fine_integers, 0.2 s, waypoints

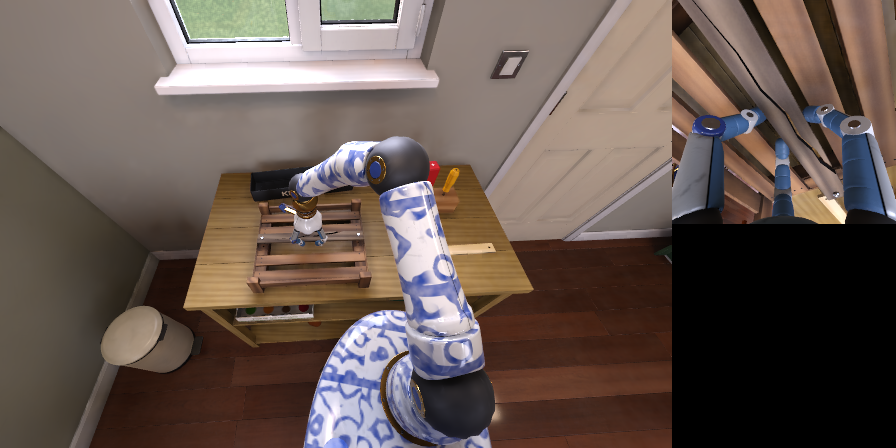R 456 326 63, 0 0 -100, 67 -74 0, 44, tips 0 -31 146, 28 16 146, -25 12 145. Base. Camera 11 163 810, 57 10 -82, 17 -99 0
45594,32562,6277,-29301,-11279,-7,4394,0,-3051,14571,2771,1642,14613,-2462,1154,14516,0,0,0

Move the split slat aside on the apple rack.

49737,33466,6388,-29293,-11226,-62,2915,0,-2504,14409,1733,975,14237,-1726,985,14301,-21,12,2
